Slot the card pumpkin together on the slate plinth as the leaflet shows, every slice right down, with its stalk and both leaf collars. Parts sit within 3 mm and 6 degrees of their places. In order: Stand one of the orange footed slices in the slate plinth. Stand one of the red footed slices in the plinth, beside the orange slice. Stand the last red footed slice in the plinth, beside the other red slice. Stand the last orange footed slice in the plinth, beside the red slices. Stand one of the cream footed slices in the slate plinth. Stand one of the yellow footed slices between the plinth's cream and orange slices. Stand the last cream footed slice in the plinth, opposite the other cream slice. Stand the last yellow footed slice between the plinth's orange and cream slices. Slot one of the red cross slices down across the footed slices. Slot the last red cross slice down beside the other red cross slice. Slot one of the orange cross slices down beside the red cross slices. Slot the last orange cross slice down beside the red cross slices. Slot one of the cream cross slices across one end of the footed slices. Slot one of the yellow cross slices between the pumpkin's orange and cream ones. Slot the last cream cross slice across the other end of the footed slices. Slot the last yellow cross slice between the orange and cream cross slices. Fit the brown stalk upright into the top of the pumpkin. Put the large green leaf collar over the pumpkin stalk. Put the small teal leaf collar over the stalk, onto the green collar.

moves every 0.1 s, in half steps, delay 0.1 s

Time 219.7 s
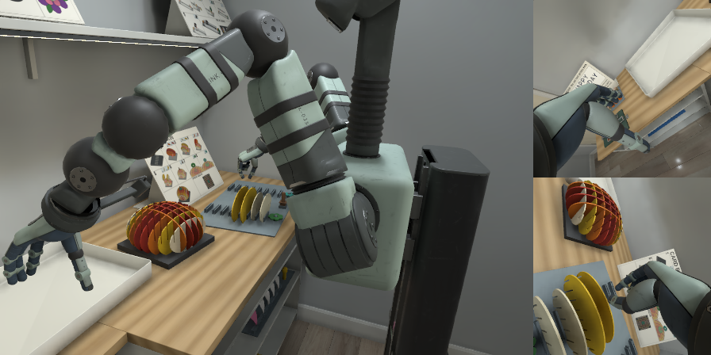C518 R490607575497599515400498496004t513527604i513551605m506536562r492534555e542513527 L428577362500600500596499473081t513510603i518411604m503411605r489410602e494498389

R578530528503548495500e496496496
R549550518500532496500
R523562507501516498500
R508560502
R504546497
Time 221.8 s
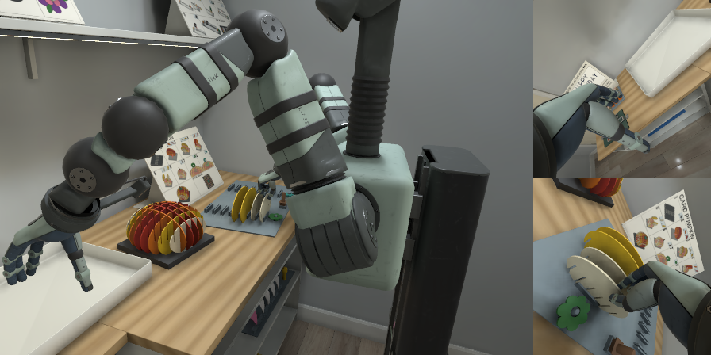C518 R504629580505599516403501526000t513531604i514547605m505536562r492534554e540523534 L428577362500600500596500473081t513510603i518411604m503411605r489410602e494498389

Rt499503501i500497501m500500501r500500501
Rt500499500i500501500m500500501
Rt500507498i501493497m500500498r500500499
Rt501510497i502491496m500500497r500500497
hold
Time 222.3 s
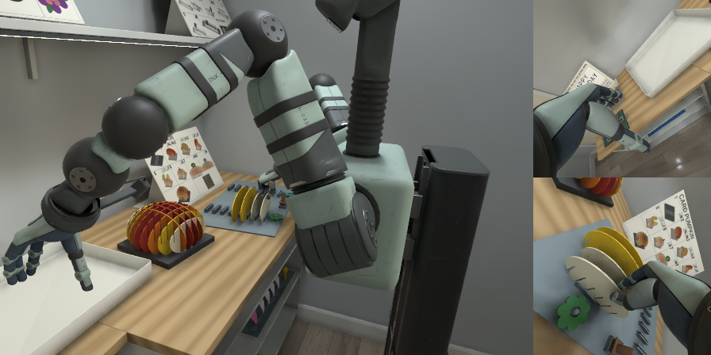C518 R504629580505599516403501526000t513533604i514545605m505537561r492534555e540523534 L428577362500600499596500473081t513510603i518411604m503411605r489410602e494498389

Rm500500497
Rr500500498
Rm500500497r500500498
R502494496500498500500r500500498
R501478494
R499458488m500500497r500500498
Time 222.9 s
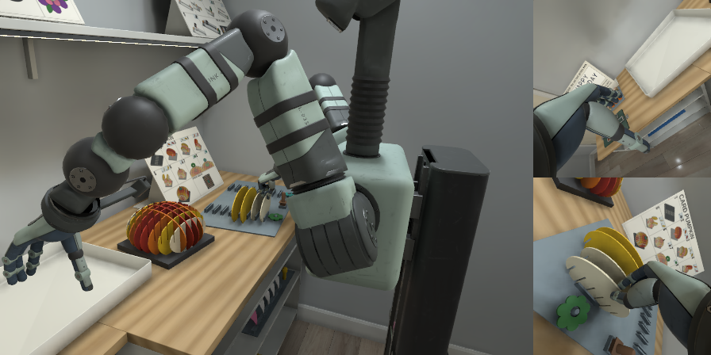C518 R504628580505599516403501525000t513534604i514545605m505537557r492534551e540522533 L428577362500600499596499473081t513510603i518411604m503411605r489410602e494498389

R493440465
R488430443
R484428429m500501498r500501498e469434431
R484430425e461438420
R483434422e453446410
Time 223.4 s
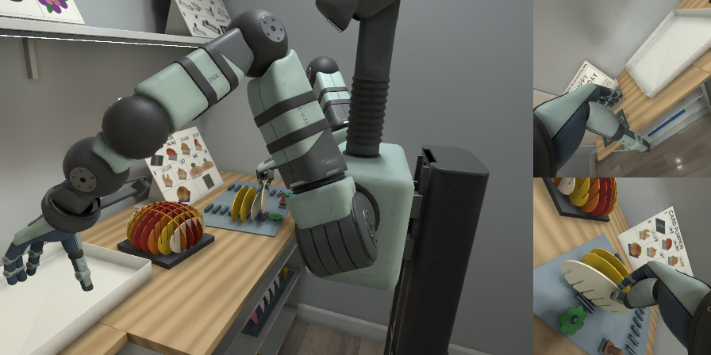C518 R501612568505599516403501525000t513534604i514545605m505537553r492534548e535506518 L428577362500600500596500473081t513510603i518411604m503411605r489410602e494497389

R483434422e451454402
R483434422r500501499e456458395
R484434425e465466395
R487444436e470478407
R491458451e482486428
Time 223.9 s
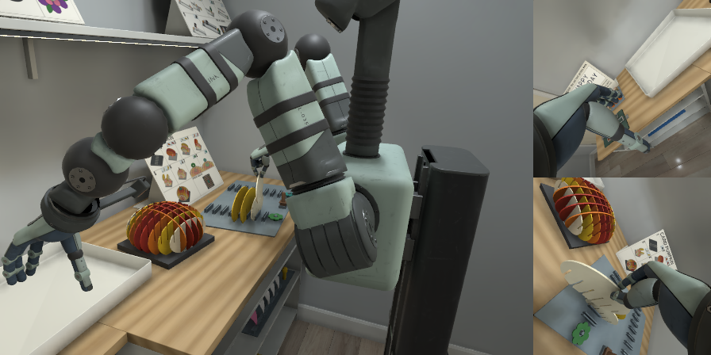C518 R496595548505599516403500525000t513534604i514545605m505538553r492536547e525496491 L428577362500600499596500473081t513510603i518411604m503411605r489410602e494498389

R495478473
R499492493
hold
R502500501
hold
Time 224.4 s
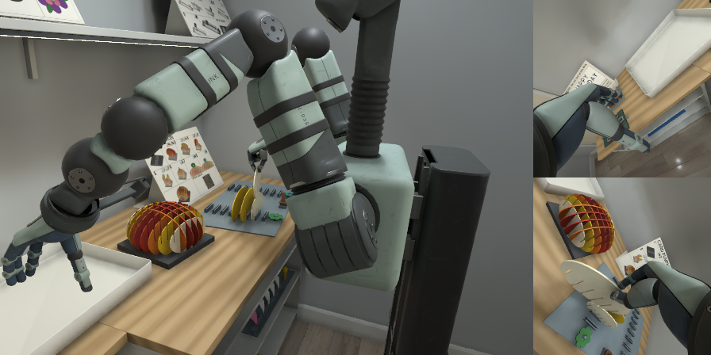C518 R494591543505599516403501525000t513534604i514545605m505538553r492536547e524495486 L428577362500600500596500473081t513510603i518411604m503411605r489410602e494498389

hold
R485498490500486500500
R463498484499468502500
R438498476499454502500
R420498472498446504500
